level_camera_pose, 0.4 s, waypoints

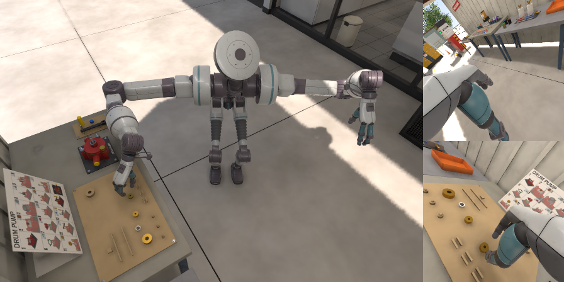R -420 1166 703, -2 100 -4, -53 -5 -85, 21, tips 22 29 153, 22 87 154, 9 55 93. L 706 971 909, 0 100 0, -2 0 100, 119, tips 21 14 152, 30 -130 154, 6 -130 154. Base. Camera 1230, 0 75 66, 100 0 0
R395792426498600496447495415021t500500500i500500500m500500500 L677743477500600500498500600119t500500500i500500500m500500500 B500500500

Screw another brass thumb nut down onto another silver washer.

R396802424498600496447495415021
